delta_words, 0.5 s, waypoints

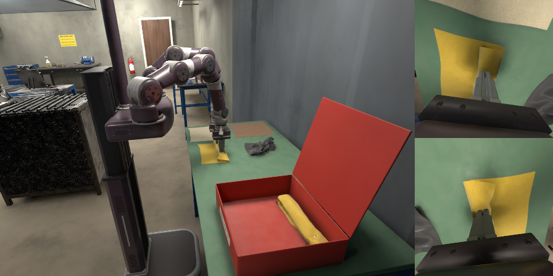R 54 587 1180, -1 100 0, -99 -1 -13, 2. L 38 587 1298, 0 100 0, 99 0 13, 2. Base. Camera 631, -2 40 92, 100 4 0

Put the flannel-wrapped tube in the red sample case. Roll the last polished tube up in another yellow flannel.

R left 9 down 6 near 2 tipaway 0 open 4 L left 9 down 5 near 1 tipaway 0 open 4
